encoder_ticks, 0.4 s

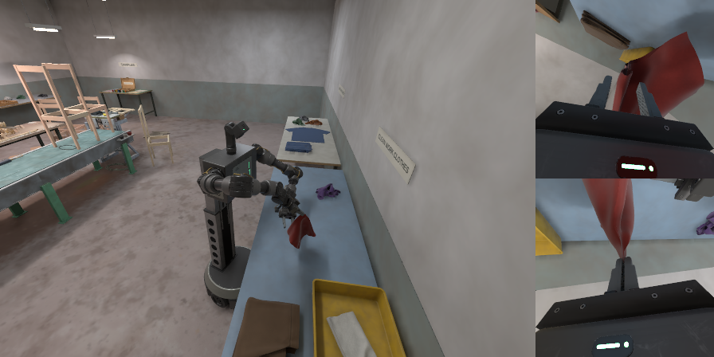R joints 117 23 -122 116 -31 -19 -45, 582 -47 335, 53 47 -71, -67 74 -1, 2. L joints 54 32 -92 113 5 -25 72, 503 -36 185, 48 -83 -30, 80 55 -24, 45. Torso joints 813. Base. Camera 890 -1068 1180, -41 76 -50, 88 48 2
3384,2315,659,3369,1701,1827,1538,2,2660,2415,998,3333,2108,1765,2866,45,813,0,0,2048

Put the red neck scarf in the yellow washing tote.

3384,2316,659,3369,1701,1827,1537,0,2659,2394,1001,3306,2105,1771,2868,37,813,0,0,2048
